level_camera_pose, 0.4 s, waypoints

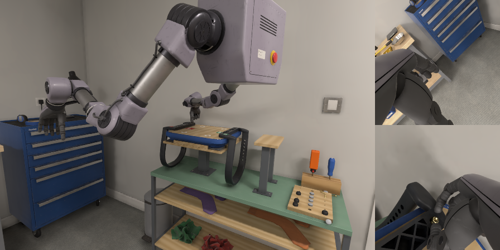R 41 251 1558, -4 100 0, 6 0 100, 8, tips 16 30 109, 22 63 110, 5 43 74, -11 40 66, -27 38 59. L -536 198 838, 0 100 0, 72 0 -69, 96, tips 15 12 123, 26 -105 124, 5 -106 125, -16 -106 122, -40 -102 103. Base. Camera 1263, 0 17 99, 100 -2 0
R510563640496600500506500600008t500500500i500500500m500500500r500500500l500500500 L366549460500600500572500431096t500500500i500500500m500500500r500500500l500500500 B500500500

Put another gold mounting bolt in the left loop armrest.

R510559639496600500505500600011t500498500i500502500 L366549459
